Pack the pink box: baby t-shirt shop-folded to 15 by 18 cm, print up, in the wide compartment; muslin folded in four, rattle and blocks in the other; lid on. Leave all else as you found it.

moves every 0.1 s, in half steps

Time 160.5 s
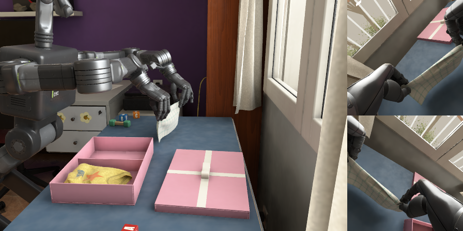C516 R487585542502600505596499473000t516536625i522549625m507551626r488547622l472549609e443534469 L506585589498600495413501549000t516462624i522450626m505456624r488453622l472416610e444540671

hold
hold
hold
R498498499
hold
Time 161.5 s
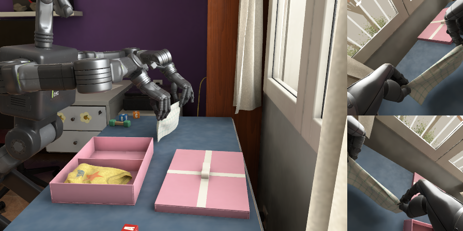C516 R487585542502600505596499473000t516536625i522549625m507551626r488547622l472549609e443533469 L507585589498600495413501549000t516462624i522450626m505456624r488453622l472416610e444540671

hold
hold
R497506498 L498504499
R496514500 L496512500
R493518500 L493518500
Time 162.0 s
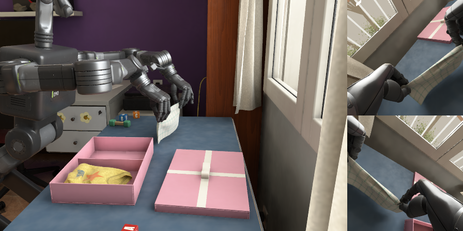C516 R487587542502600505596499473000t516536625i522549625m507551626r488547622l472549609e443534469 L506587589498600495413501549000t516462624i522450626m505456624r488453622l472416610e444540671

R490518501 L491518504e495500504
R483518504 L485516505
R480518506 L480514506
R474518507 L473516509
R470518510 L469518511
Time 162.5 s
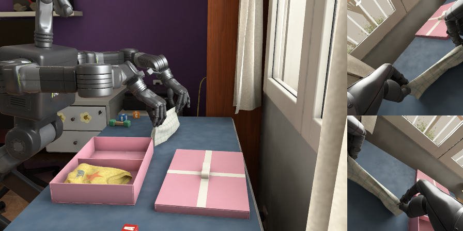C516 R482592544502600505596499473000t516536625i522549625m507551626r488547622l472549609e444537470 L502592591498600495413501549000t516462624i522450626m505456624r488453622l472416610e441541673

R465518511 L466520512
R464522513 L464522513
R462526512 L463526514
R464528513 L463528514
R464528513 L464528513
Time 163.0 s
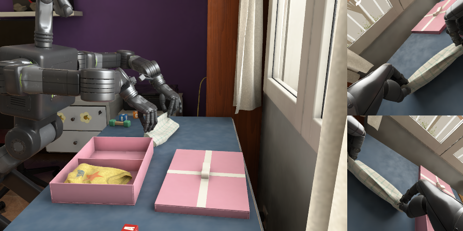C516 R473599548502600505596499473000t516536625i522549625m507551626r488547622l472549609e445541473 L493599595498600495413501549000t516462624i522450626m505456624r488453622l472416610e435544678

R464530513 L464528513
R464530513 L465528514
R464528513 L465528514
R466526512 L466526512
R469522511 L470522510
